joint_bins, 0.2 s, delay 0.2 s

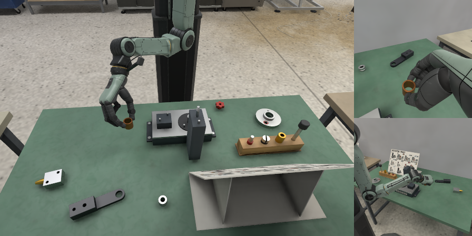R joints 50 -4 114 24 -69 12, 478 -278 130, 40 31 -87, 62 -79 1, 25, tips 19 35 148, 31 81 150, 8 77 149, -13 52 67. Torso joints 785. Base. Camera 993 -177 677, -67 12 -73, 15 99 2

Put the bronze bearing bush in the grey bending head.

121 126 138 138 110 115 24 128 128 128 128 128 128 128 128 128 128 128 128 128 128 128 128
